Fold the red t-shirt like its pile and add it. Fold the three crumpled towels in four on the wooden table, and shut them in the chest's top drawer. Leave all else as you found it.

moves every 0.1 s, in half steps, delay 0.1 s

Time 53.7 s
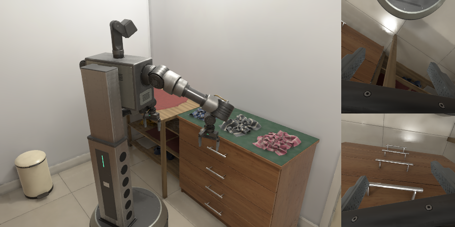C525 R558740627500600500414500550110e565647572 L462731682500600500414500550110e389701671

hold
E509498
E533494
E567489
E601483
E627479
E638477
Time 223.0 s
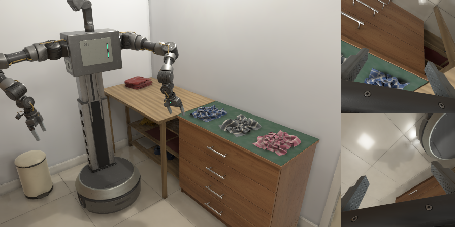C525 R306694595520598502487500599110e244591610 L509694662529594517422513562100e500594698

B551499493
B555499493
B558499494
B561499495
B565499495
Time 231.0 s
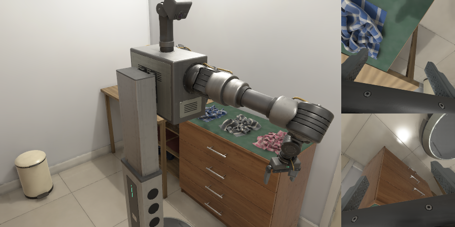C525 R614695484498598520401500488110e598591422 L549695687483594530437513423100e513594678

E502501
E516504
E541511
E573520
E605529
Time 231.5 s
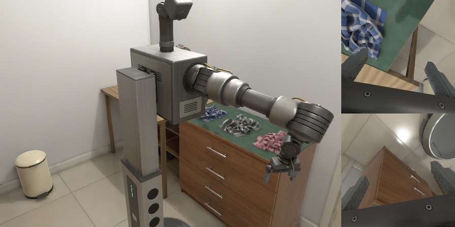C525 R614695484498598520401500488110e598591422 L550695687483594530437513423100e514594678

E632536
E651542
E660544
E661545
E652542
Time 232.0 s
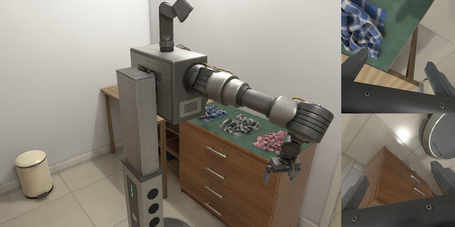C525 R614695484498598520401500488110e598591422 L550695687483594530437513423100e514594678

E633537
E606529
E572520
hold
hold
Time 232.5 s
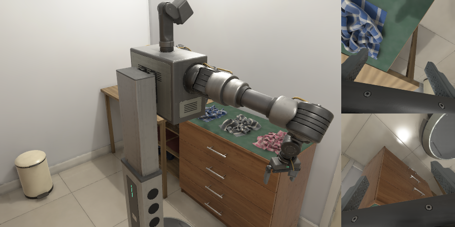C525 R614695484498598520401500488110e598591422 L550695687483594530437513423100e514594678

hold
hold
hold
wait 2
L496500492499492494497
L493500485498484489495
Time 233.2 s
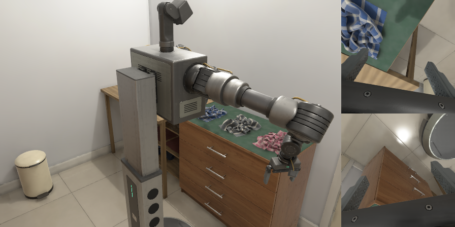C525 R614695484498598520401500488110e598591422 L550695687483594529437513423100e514594678

L489500478497478483500
L488502472496474481497
L486502471496470481500
L489502470496468481497
L489500470496470478500
